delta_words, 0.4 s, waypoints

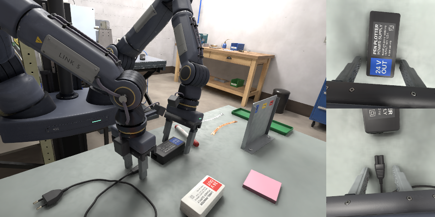R -47 346 400, 7 99 9, 76 0 -65, 46. L 66 339 517, -16 97 -20, -76 0 65, 76. Camera 359, 3 39 92, 100 -7 0

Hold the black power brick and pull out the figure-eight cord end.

R left 2 up 27 near 2 tipaway 0 L right 5 up 27 away 6
